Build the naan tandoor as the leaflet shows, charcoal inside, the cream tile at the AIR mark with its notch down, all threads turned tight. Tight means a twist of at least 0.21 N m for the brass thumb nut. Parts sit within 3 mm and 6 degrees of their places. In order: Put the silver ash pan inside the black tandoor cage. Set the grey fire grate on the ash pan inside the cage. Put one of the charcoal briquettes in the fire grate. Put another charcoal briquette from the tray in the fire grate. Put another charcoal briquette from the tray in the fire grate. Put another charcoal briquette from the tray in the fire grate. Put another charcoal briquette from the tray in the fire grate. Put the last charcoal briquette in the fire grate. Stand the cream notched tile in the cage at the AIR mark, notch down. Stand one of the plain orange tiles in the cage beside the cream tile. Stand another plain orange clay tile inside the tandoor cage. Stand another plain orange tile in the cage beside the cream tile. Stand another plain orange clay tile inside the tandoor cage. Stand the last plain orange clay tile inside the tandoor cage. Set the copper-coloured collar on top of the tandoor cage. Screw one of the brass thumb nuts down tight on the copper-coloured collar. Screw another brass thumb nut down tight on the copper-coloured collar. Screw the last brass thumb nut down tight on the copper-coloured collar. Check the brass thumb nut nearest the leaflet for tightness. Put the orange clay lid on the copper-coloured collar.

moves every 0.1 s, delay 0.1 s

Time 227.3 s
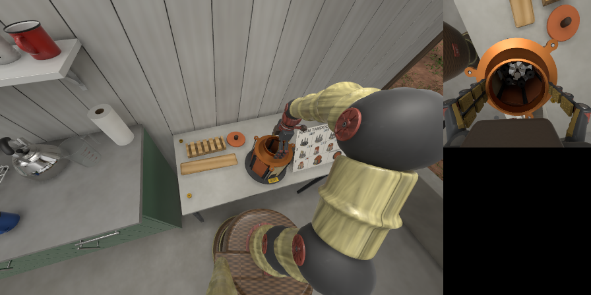C557 R572673363500600500501500600127e554539282

R500502499
R500502499
R500502499
R500502498
R500501499
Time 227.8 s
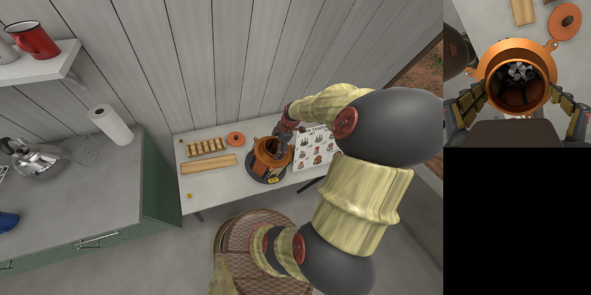C557 R572676363500600500501500600127e554540283

R500500499
hold
hold
R500497499
hold
hold
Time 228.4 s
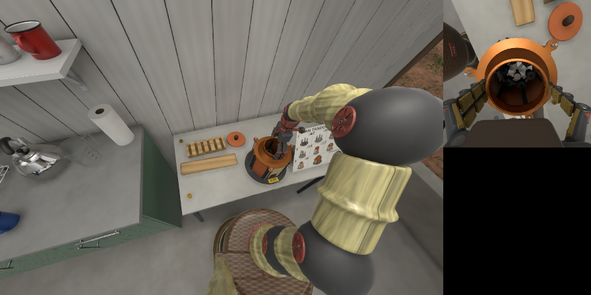C557 R572676363500600500501500600127e554540284

hold
R500499499500500500510
hold
hold
hold
hold
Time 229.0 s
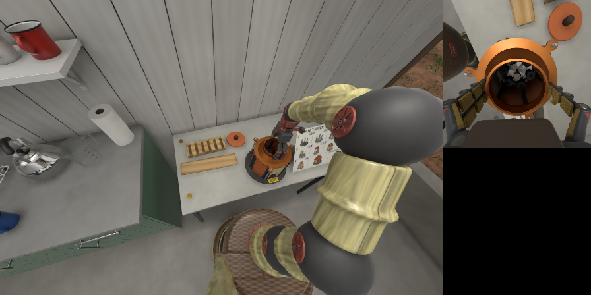C557 R572676363500600500501500600130e554540284

hold
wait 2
R501488499
R501476499500500500460
R502460500501500500460
R504453502500500500460
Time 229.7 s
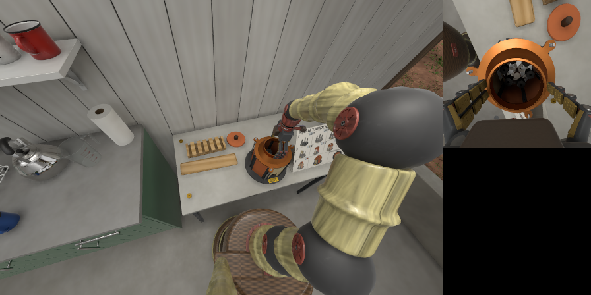C557 R572670363500600501501499600132e553537279

R516455513500501500500
R528467526499501500460
R538480536499501500460
R541489539499500500460
R542494538500501500460
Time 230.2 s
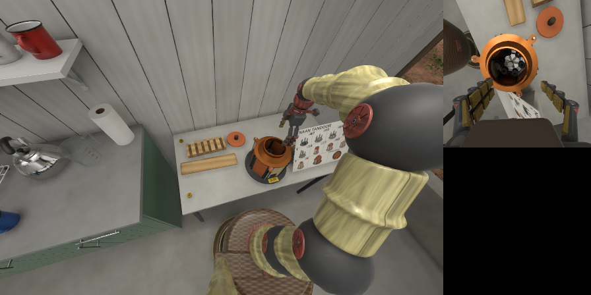C557 R583653374500600500502500600102e558538286

R542496537501501500460
R541497537501501500460
R541497538501501500466
R541499539
R541501539
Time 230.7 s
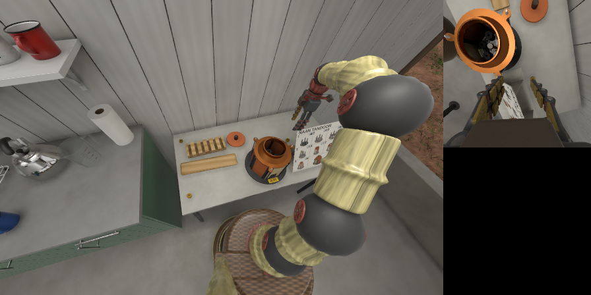C557 R604652394499600500503500600055e569548304

R540505537
R538511535
R529525528501501499500
R519539519
R508549508
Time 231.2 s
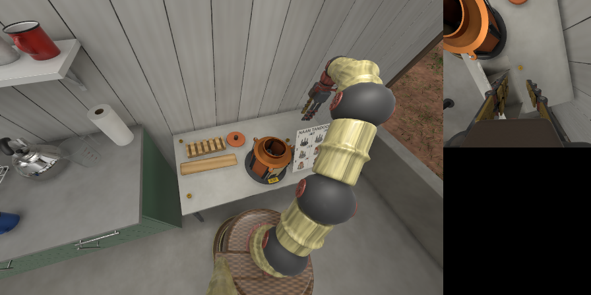C557 R622660410499600500504500600044e580564319

R502553501
R498556498
R498556498
R498557499
R498556499
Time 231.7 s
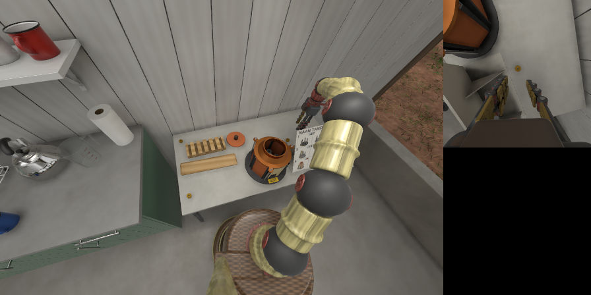C557 R623687412499600500504500600044e583575326

R498554499
R498550499
R499539499
R498528498
R499513498
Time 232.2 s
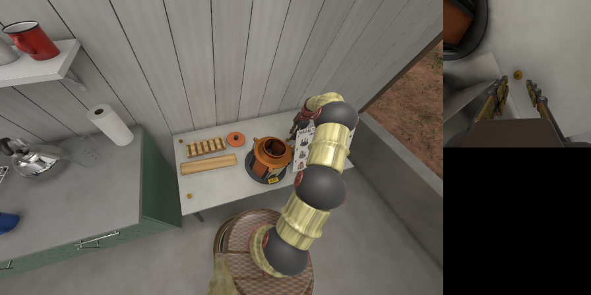C557 R623712412500600500504500600044e586587331

R499504498
hold
hold
hold
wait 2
R498497500
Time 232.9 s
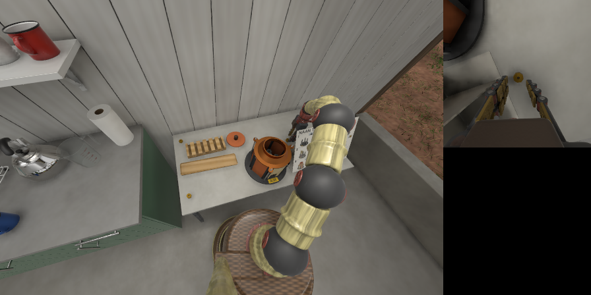C557 R623715412500600501504500600044e586588331

hold
hold
hold
R496508501499493500500
R494517502499487500500
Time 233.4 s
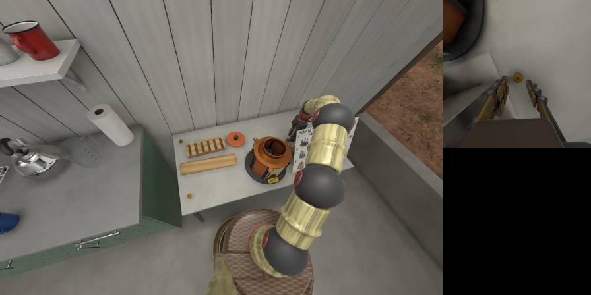C557 R623715413500600500501500600044e586589332

R494525502499489500500
R497522500501495499500
R499513498
R499502498501499500500
hold
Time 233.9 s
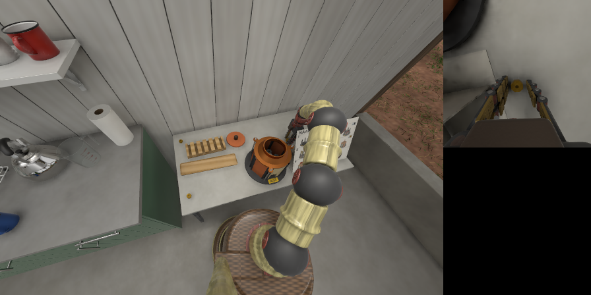C557 R621725413500600500490500600044e586594334

R499498499500500500474
hold
hold
hold
hold
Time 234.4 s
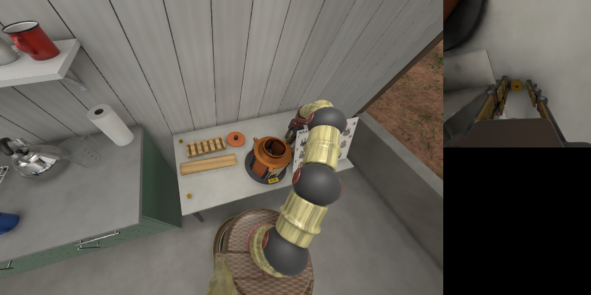C557 R621725413500600500490500600043e586594334

hold
hold
hold
hold
hold
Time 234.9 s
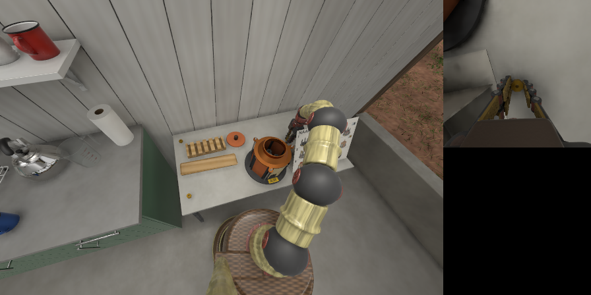C557 R621725413500600500490500600027e586594334

hold
hold
R499487499
R499474499
R500457500500499500500
R499450498500498500500
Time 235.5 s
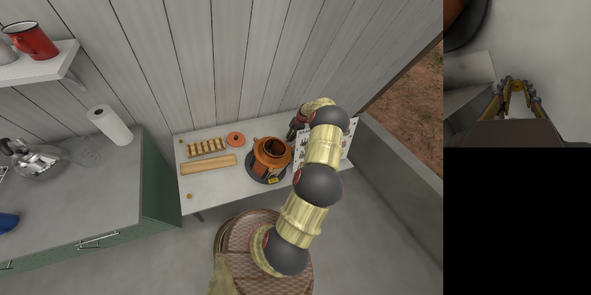C557 R621717413500600500490500599027e585589332

R499443498500496500500
R498442497500493500500
R498442496499491500500
R497443495499491500500
R496443493500491501500
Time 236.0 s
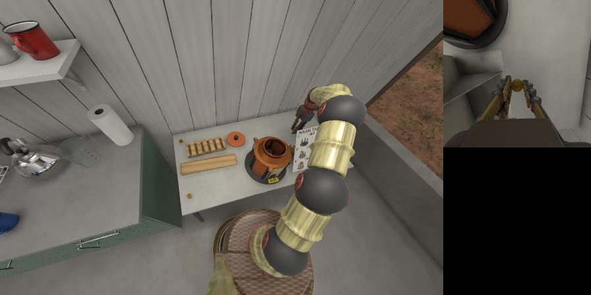C557 R621689412500600500479500598027e582573325

R495444490500490501500
R494444486500489500500
R491445482500489500500
R487450475500489500500
R485455468499489501500
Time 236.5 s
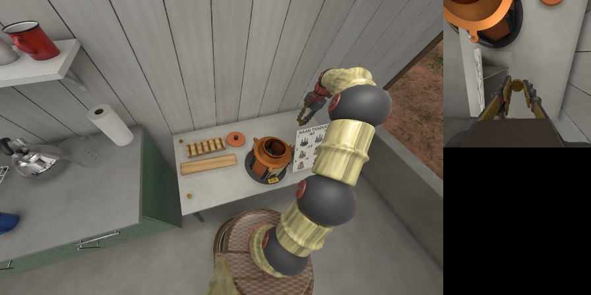C557 R617662404500600501461499592027e576558313

R481467461499489501500
R479478455499490501500
R476489450499490500500
R476495449500490500500
R476505450500491500500
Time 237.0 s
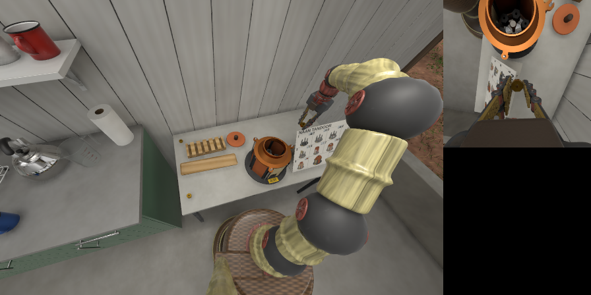C557 R607653383499600502445498584027e567543293

R479516455499492501500
R486531471499494501500
R493541487
R498539497499499500500
R499528499
